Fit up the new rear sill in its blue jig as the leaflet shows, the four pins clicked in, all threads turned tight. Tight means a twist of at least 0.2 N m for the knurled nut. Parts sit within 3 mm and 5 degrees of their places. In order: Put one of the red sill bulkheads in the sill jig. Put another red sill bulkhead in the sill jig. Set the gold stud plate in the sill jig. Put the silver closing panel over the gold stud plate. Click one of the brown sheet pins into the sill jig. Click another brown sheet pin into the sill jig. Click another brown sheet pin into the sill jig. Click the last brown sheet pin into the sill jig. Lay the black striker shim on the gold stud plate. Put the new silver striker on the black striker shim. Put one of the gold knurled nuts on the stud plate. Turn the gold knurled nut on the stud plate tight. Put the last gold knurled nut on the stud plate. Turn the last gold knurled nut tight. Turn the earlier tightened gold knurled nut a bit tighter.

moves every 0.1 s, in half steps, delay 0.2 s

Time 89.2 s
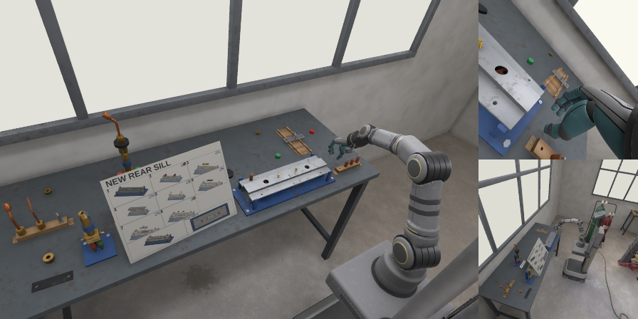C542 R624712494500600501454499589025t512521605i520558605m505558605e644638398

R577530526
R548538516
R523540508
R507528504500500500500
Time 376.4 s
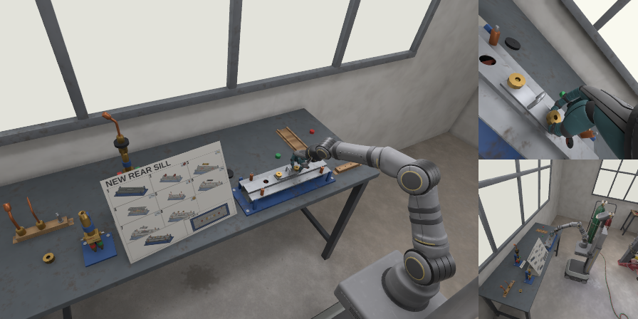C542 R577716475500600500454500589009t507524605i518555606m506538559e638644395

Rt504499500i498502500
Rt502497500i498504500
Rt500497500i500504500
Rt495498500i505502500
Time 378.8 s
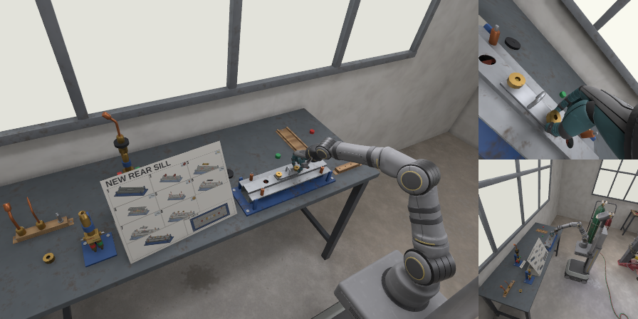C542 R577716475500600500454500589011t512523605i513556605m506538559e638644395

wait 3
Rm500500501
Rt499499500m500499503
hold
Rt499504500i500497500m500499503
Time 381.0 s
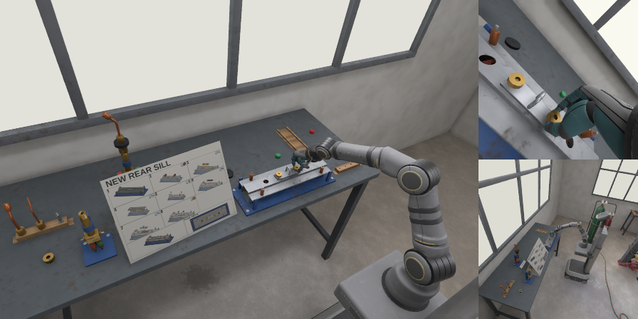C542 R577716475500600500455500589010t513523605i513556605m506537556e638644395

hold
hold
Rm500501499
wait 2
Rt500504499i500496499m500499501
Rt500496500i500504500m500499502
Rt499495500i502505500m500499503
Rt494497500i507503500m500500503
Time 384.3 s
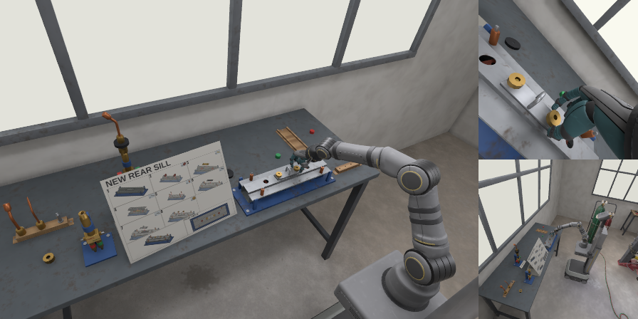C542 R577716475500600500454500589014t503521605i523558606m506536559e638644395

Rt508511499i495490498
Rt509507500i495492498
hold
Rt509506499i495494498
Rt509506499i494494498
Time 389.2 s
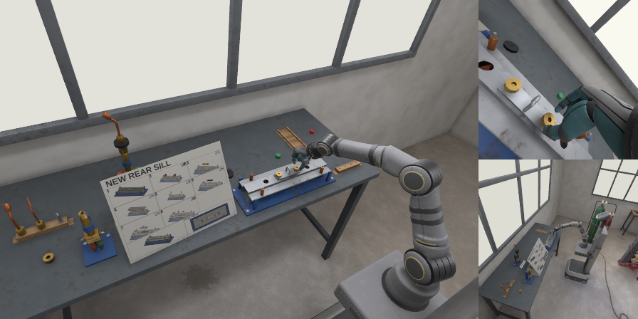C542 R577712475500600500455500589017t513518605i512561605m505536562e639643394

hold
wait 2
Rt499495501i501506501m500501506
Rt500488502i502515502m499506523
Rt500478500i505521500m499527539
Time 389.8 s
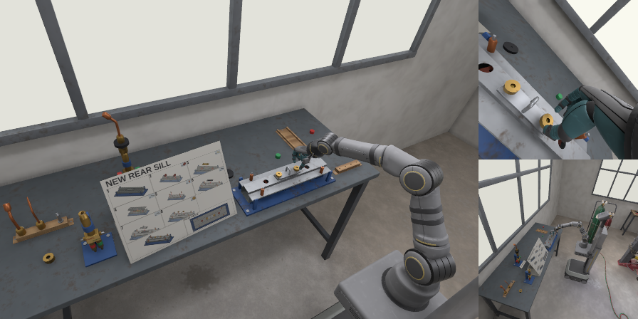C542 R577711475500600500454500589018t513518605i512561605m505536562e639643394

Rt500477498i504522497m500545536
Rt500483497i505515497m500542521
Rt500490498i504508498m502531506
Rm501516500
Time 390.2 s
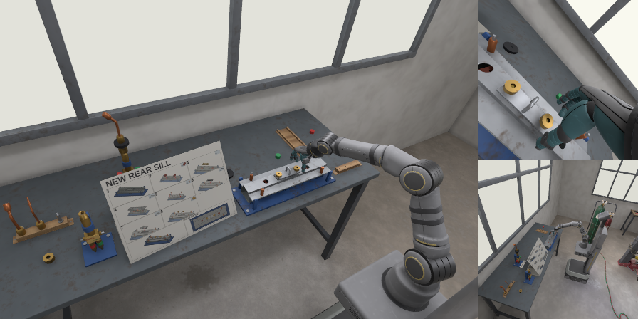C542 R577711475500600500454500589066t513496605i517584605m503566604e639643394

hold
hold
R502502501498484499500t500501500i500496501m501498500
R502506501499470497500t500507501i500490501m501492500
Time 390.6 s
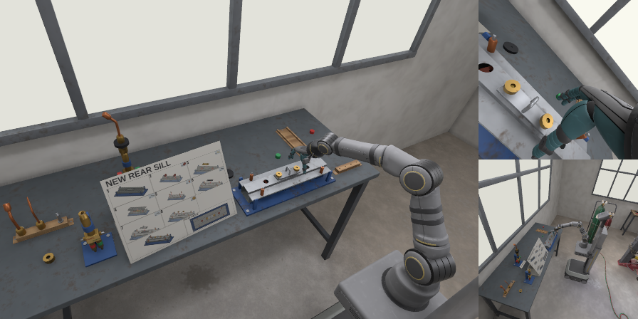C542 R577711475500600500454500589080t513490603i520589604m505589605e639643394

R503510504498458499500t500512501i500485501m500488500
R503510504500452500500t500515501i500487500m500488500
R501510503500450500500t500513500i500489500m500488500
R502508501500450500500t500512500i500489500m500488500
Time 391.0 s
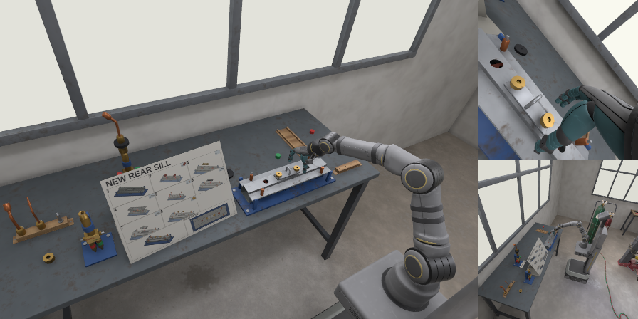C542 R577712475501600500441501581067t513498604i520577606m505580605e641644396

R502508501500450500500t500513500i500488500m500488500
R502508501499452502500t500511500i500495500m500489500
R503514504499464502500t500504500i500495500m500495500
R502518501t500503500m500496500
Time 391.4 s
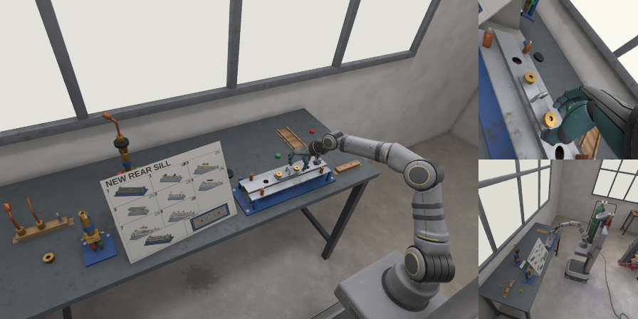C542 R577714475501600500421501562039t513513605i520563605m505566605e647647402

R502516501i500497500
Rt501512497i499493498m500494498
Rt500503500i500498500m500498500
Rt500499500i500501500m500501500
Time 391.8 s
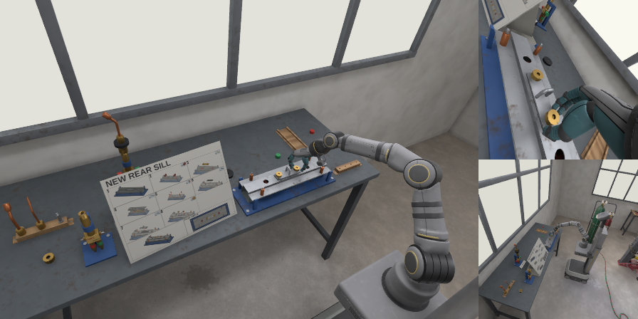C542 R577716475500600500414501552030t513517605i520560605m505561605e650651406

Rm500502501
hold
Rt500504500i500495500m500496500
Ri500495500m500495500
Rt500505500m500495500
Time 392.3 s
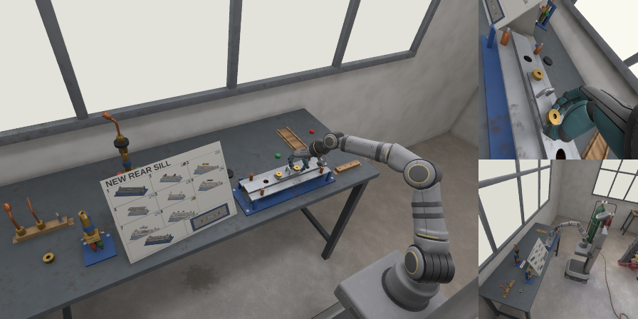C542 R577716475500600499414501552029t513518604i520560605m505560605e650651406

Rt500504500i500501500m500495500
R502500501t500504499i500497499m500498499
Rt501514496i499491498m500493497
Rt502520493i498488497m499491496
hold
Ri498488497m500491497
Rt501519494
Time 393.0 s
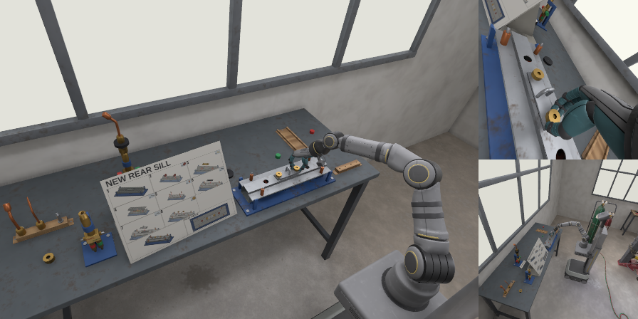C542 R577716475500600499414501552018t513524604i520556605m505554605e650651406

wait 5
R502500501
hold
hold
R502500501500512500500
R502500501500522500500
R502500501500532500500t501520492m499491496
R502500501500536500500t501519493i498488496
R502500501500538500500t502519493
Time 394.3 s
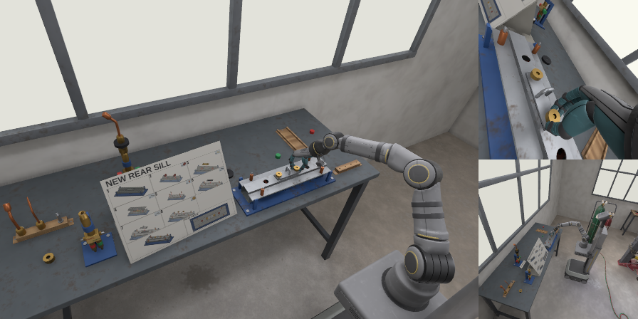C542 R577716475500600499417501556018t513524604i520556606m506554605e649650405

R502500501501538498500m500492497
R502500501501538498500m500493497
R501500503501538498500t505520493i498488496m500492497
R501500503500538500500t507523491i498487495m500491496
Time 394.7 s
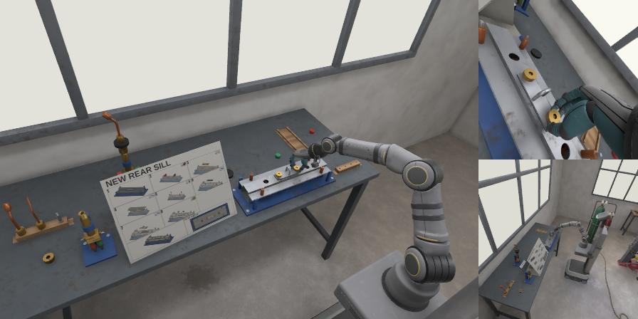C542 R577716475500600499430501571016t510525604i520555605m505553604e645647401

R501500503500538500500t508525490i498486495m499489495
R502500501502538501500t509527489i498486495m499489495
R502498501502538501500i497486495
R501498503502540501500
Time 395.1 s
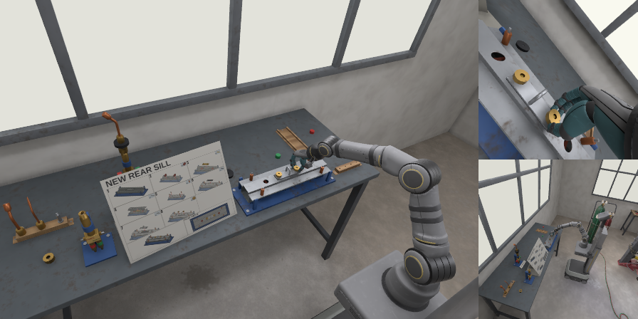C542 R577716475501600499446501584015t509525604i521554605m505553604e640644396

R501498503500538500500
R501498503500532500500t512526488
R501498503500524500500
R502498501500518500500
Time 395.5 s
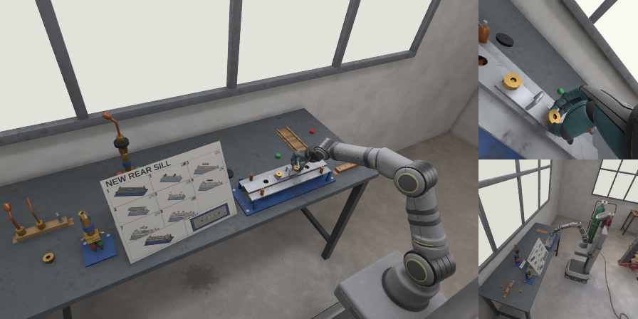C542 R577716475500600500464500593014t507526603i521553605m505553604e634643393

R502498501500514500500t514527488m500489495
R499498502500514500500
R499498502500512500500
hold
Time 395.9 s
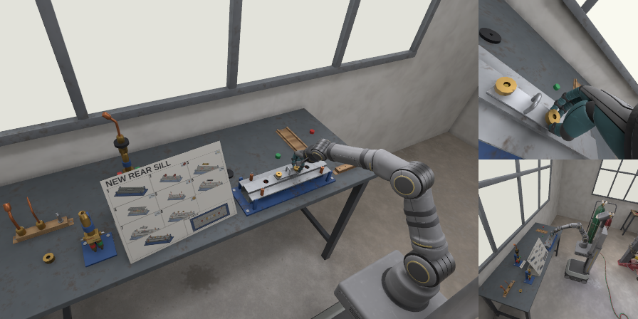C542 R578716475500600500475500597014t507526603i521553605m505552604e632644392

R499498502500506500500t515527488i497485495
hold
Rt516527487i497485494m499491496
hold
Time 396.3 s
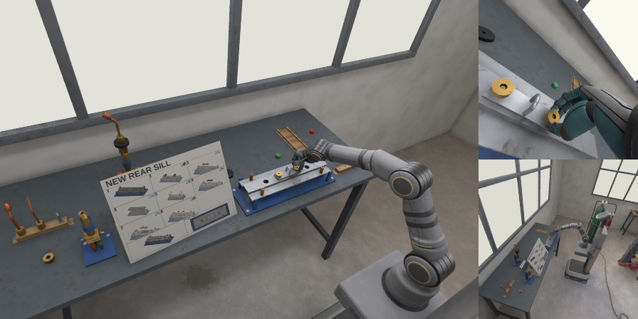C542 R578716475500600500480500598013t507526603i521553605m505551604e631644391

hold
R499500502t516527487i496484493m500494497
hold
hold
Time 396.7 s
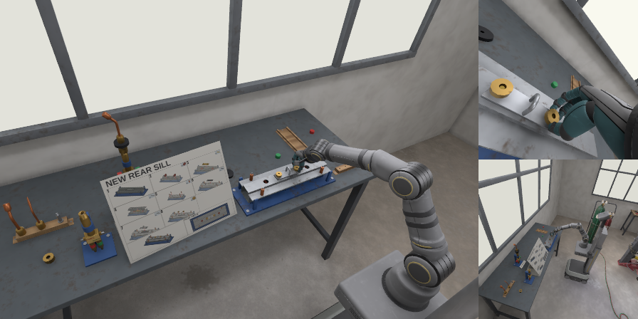C542 R578716475500600500481500598012t509526603i522554605m504549603e630644391

Rt517527487i495483493m500495498
Rt511517494i497489496m500497499
Rt502503500i499498500m500499500
Rt499500500i501500500m500501500
Rt500499500i500502500m500502500
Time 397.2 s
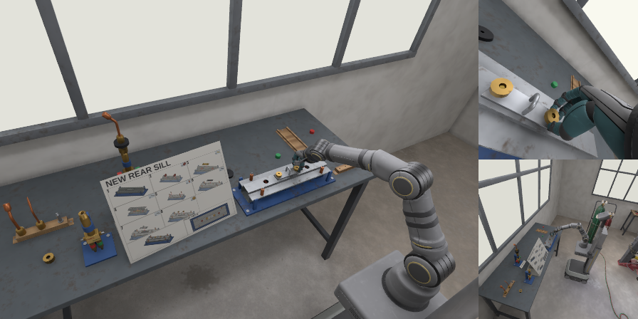C542 R578716475500600500481500598013t509526603i522554605m504549603e630644391

Rt501499500i500502500m500503500
Rt501498499i500503500m500503500
R500500500t503493500i500507500m500509501
Rt504493500i499505500m501509501
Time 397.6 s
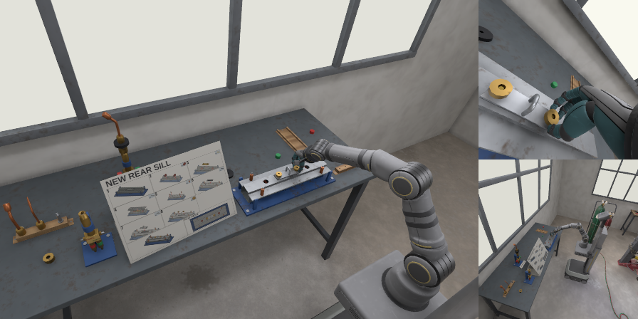C542 R578716476500600500481500598018t508523604i522556605m504551603e630644391

Rt505494501i498503500m501507502
Rt503498501i498501500m501504501
R500498500500490500500t501500501
R498500499500470500500
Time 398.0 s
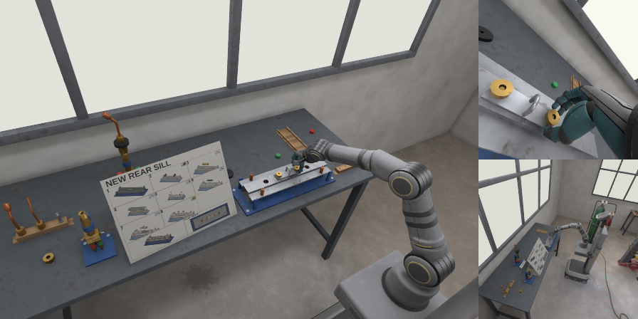C542 R578716476500600500481500598032t512516604i521561605m505560605e630644391

R498500499500448500500t500501500
R500500500500432500500
R502498501500426500500
R502498501500424500500
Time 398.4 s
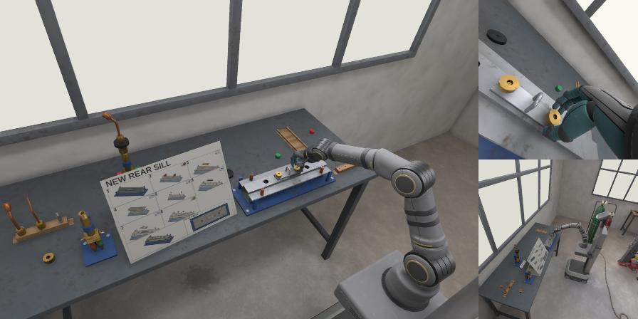C542 R577717475501600500465500594032t513517605i520561605m505561605e633644392

R501498503500424500500
R501498503500424500500
R501496503499432502500
R502496501501454503500
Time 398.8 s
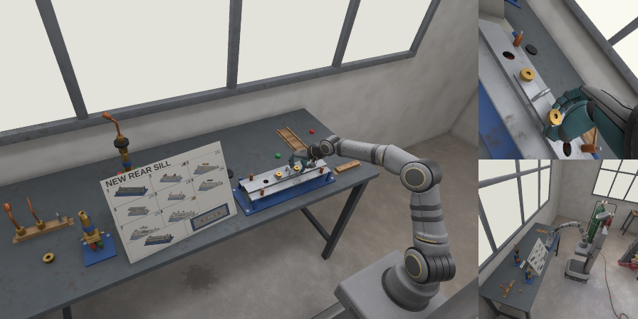C542 R577717475501600500430501572032t513517605i520561605m505561605e643646399

hold
hold
R502500501500498500500
hold
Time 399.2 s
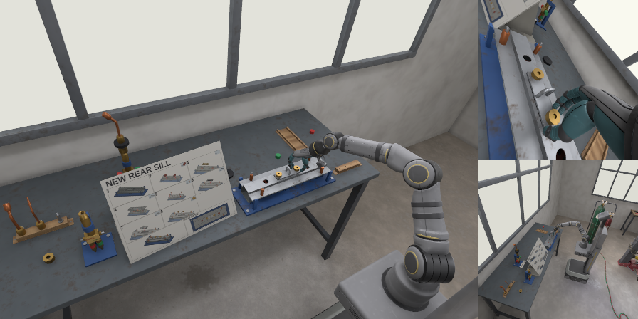C542 R577716475500600500415500552032t513517605i520562605m505561605e649650405

Rt500502500i500499500m500499500
Rt500505500i500495500m500495500
Rt500505500
Rt500505500m500495500
Rt500505500i500495500m500495500
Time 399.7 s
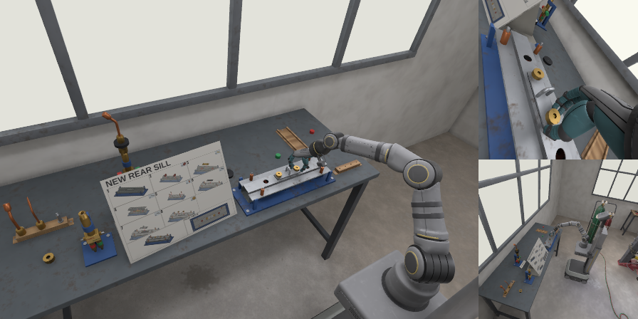C542 R578716475500600500414500552027t513520605i520560605m505559605e649651405

Rt500499500m500495500
Rt500503499i500499500m500499500
Rt501514496i499494498m500495497
Rt503525491i498490496m500490495
Rt503529488i498486495m499487494
hold
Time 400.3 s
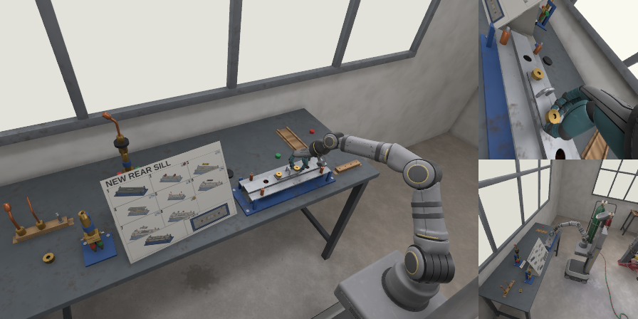C542 R578716475500600500414500552020t513523604i520556605m505555605e649651405

Rt504525490
Rt504518494i498490497m501493497
Ri498489497m501494498
hold
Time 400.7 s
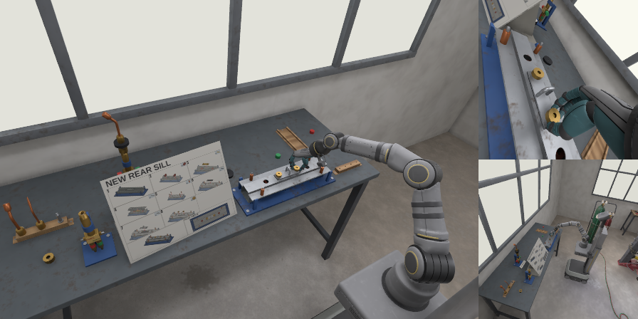C542 R578717476500600500414500552016t512525604i521556605m504552604e649651405

Rt504521492i498488496m500493497
Rt504524491i497486496m500491496
Rt505526489i497485495m500490495
R498498499500504500500
R498498499500514500500t505527488i497483494m500488495
R498498499500526500500
R498498499500534500500
R498500499500538500500
R500500500500538500500t508528488
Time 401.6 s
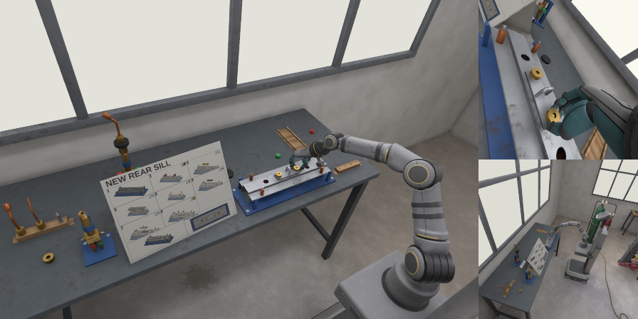C542 R578716476500600500417500556015t511526604i521555605m505551604e648650404

R500498500500538500500
R500498500500540500500
R500498500500536500500t511528488
R500498500500530500500
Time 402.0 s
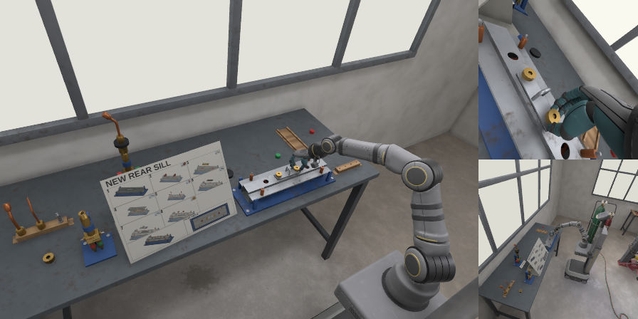C542 R578717475500600500430500572015t508526604i521555605m505552605e644646400

R498498499500522500500t513528488
R498498499500516500500
R498498499500514500500
R496498498500514500500
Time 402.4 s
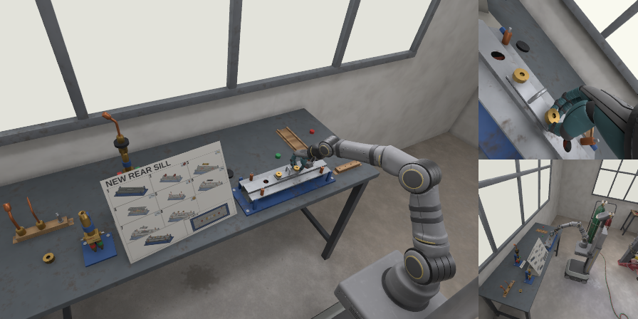C542 R578717476500600500444500583013t508526603i521554605m506550604e640644396

R496498498500514500500t514528487i497484494
R496498498500514500500
R496498498500514500500
R496498498500512500500t515528487
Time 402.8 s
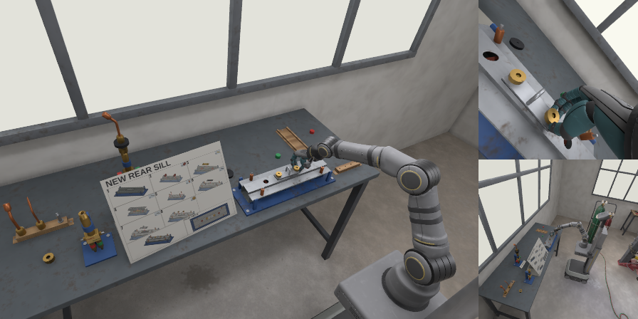C542 R578717476500600500450500587013t508526603i521554605m506550604e638644395

R496498498500512500500
R496498500500514500500
R496498500500514500500t516528487i497483494
R494498499500514500500
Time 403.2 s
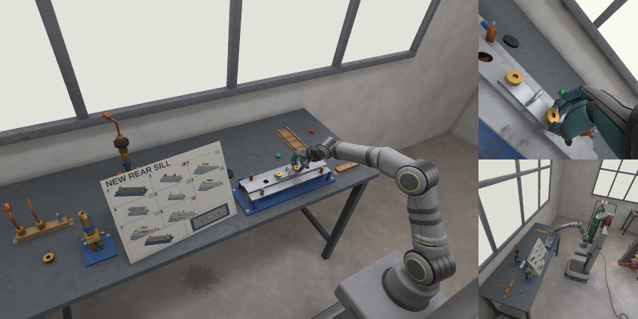C542 R578717476500600500456500590013t508527603i521554605m506550604e636644394

R494498499500514500500
R494498499502514501500
R495498497502514501500t517529486
R495498497500512500500
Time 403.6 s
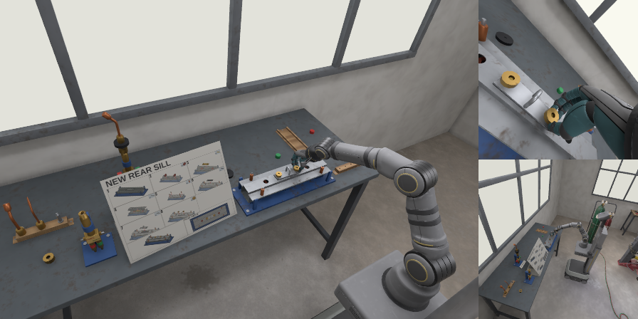C542 R578717476500600500463501593012t509526604i521554605m506549604e634643393

R494498499500512500500
R492498498500514500500i496482493m499493497
R489498499500514500500t516528486m499497498
R489498499500514500500
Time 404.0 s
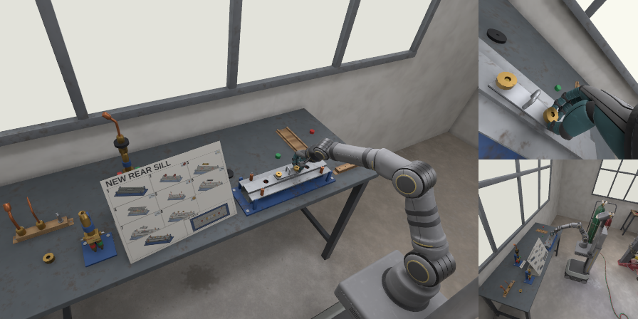C542 R579717476501600500469500595011t510527604i521555605m505546602e633643392

R491498500500514500500i496481492m500499500
R491498500502514501500
R493498501502512501500
hold
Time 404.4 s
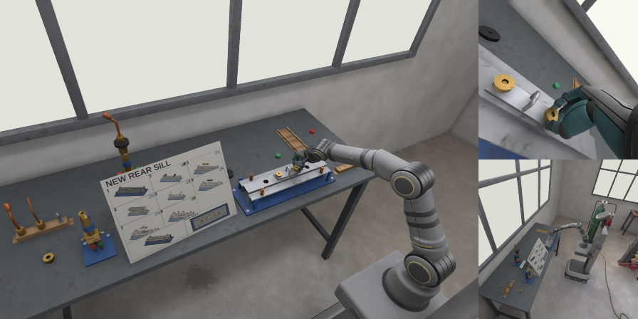C542 R579716475501600500476501597012t513526604i521555605m504545602e631644391

hold
hold
hold
R496488500500500500500t508518493i498488496m500499499
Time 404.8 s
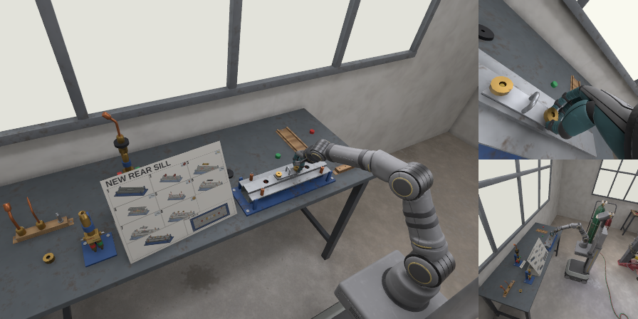C542 R579716475501600500481500598012t513526604i520555605m504546603e630644390

R501476498t502503500i500498500m500499500
R501464498t500499500i500501500m500501500
R501456498t500498500i499501500m500501500
R501466498i499501499m500501499
Rt500498500i500501500m500504501
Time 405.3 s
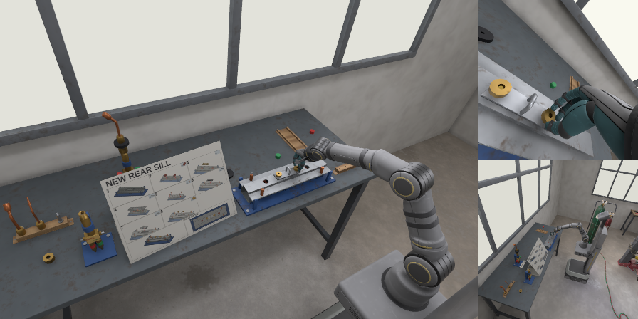C542 R579713475501600500480500598014t514525604i521557606m504547604e630643390

Rt500499500i500499500m501505501
Ri500497500m501505502
Rt499501500m501504501
hold
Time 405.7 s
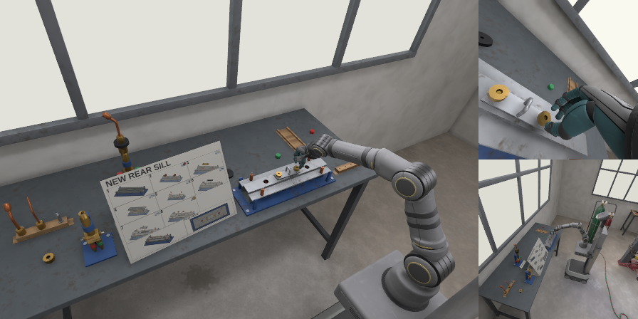C542 R579710475501600500481500598018t513523604i520557605m505551604e631642389

R499498502500492500500t499494500i500506500m500508500
R499500502498478499500t500491500i500510500m500511500
R499500502498462499500t500491500i500509500
R501500503500454500500
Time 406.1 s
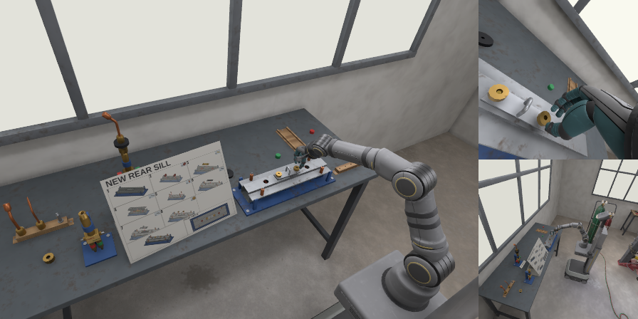C542 R579710475501600500479500598023t512522604i520557605m505557605e631642389

R501498503500450500500
R498498504499450502500
R498498504499450502500
R498498504499450502500
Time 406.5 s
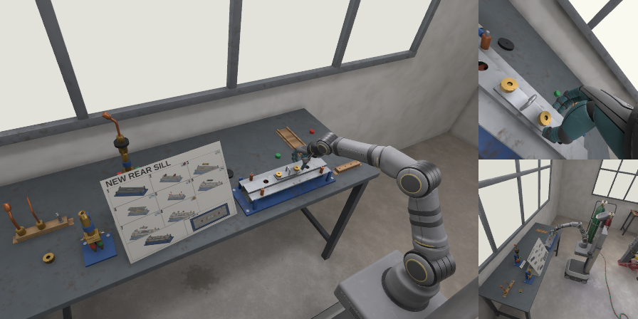C542 R578710475502600500456501590037t512515604i520564605m505564605e636642391

R499498502500450500500
R499498502500450500500
R499498502499450502500
R499498502499450502500
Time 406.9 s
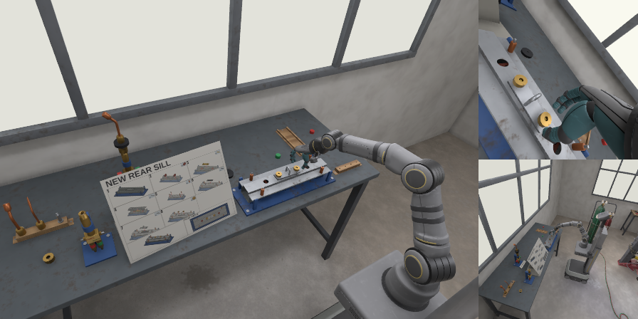C542 R578710475501600500433501574037t512515604i520564605m505564605e641644396

R500498504499458502500
R501498503500472500500
hold
hold
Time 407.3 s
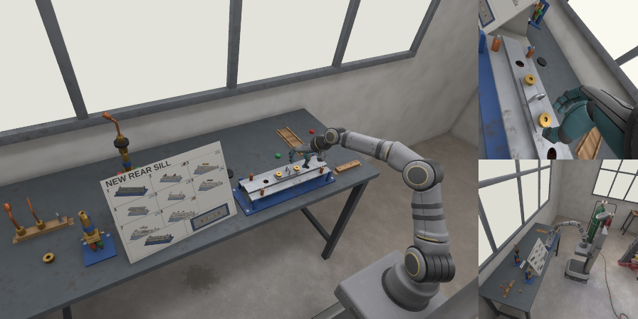C542 R578710476501600500416501555037t512515604i520564605m505564605e646647402

hold
hold
R500516500499500502500
R498530499501500503500
R498538499
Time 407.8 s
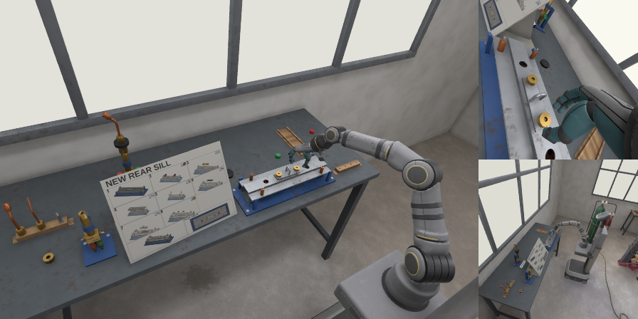C542 R578710476501600500414501552037t512515604i520564605m505564605e647648403

R498534499
R500522500
hold
hold
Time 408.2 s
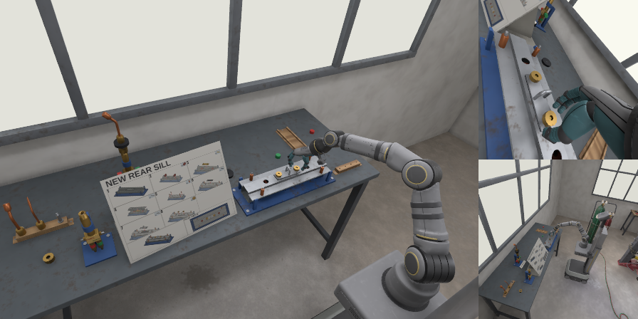C542 R577715476500600500414500552037t512515604i520564605m505564605e647649404

hold
hold
Rt500505500i500495500m500496500
hold
Rt500505500i500495500m500496500
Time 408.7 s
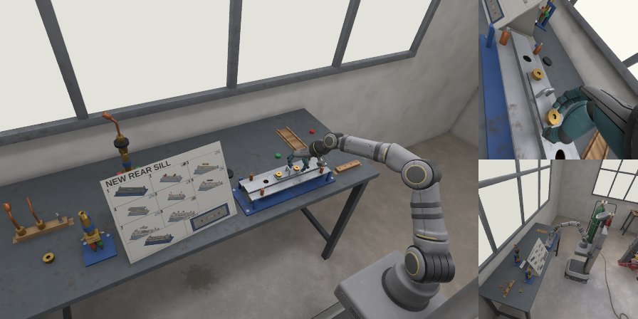C542 R577716476500600500414500552037t512515604i520564605m505564605e647650404

Rt500504500i500495500m500496500
Rt500504500i500495500m500496500
Ri500495500m500496500
Rt500504500i500495500m500496500
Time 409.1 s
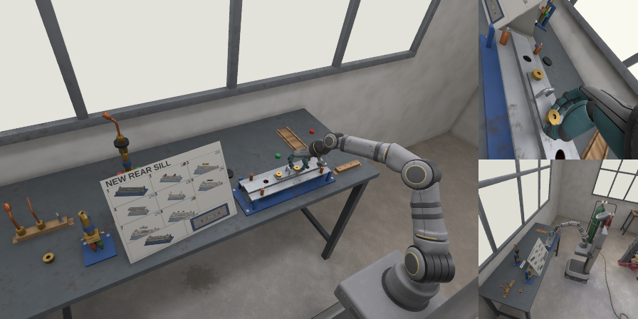C542 R577716476500600500414500552026t513520604i520558605m505559605e647650404

Rt500499500i500497500m500496500
Ri499500500m500496500
Rm500496501
Rm500496500
